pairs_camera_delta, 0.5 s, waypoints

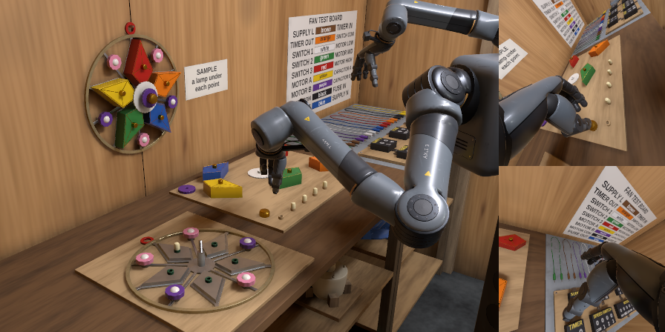R 383 -285 1572, 0 93 36, -30 -34 89, 96, tips 17 -13 122, 29 106 123, 6 107 125, -18 107 121. L 67 45 1206, 0 89 46, -5 45 -89, 24, tips 17 -27 123, 25 -67 125, 6 -67 125, -13 -40 66. Base. Camera 586, 0 -93 -36

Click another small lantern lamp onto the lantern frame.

R: position x=+0 y=+0 z=+0 | L: position x=+52 y=+11 z=+50 rotation rx=+0.4 ry=+9.4 rz=+3.2 grip=-1 thumb thumb_x=+0 thumb_y=+0 thumb_z=+0 index index_x=+0 index_y=+0 index_z=+0 middle middle_x=+0 middle_y=+0 middle_z=+0 ring ring_x=+0 ring_y=+0 ring_z=+0 | base forward=+0 left=+0 turn_left=+0.0
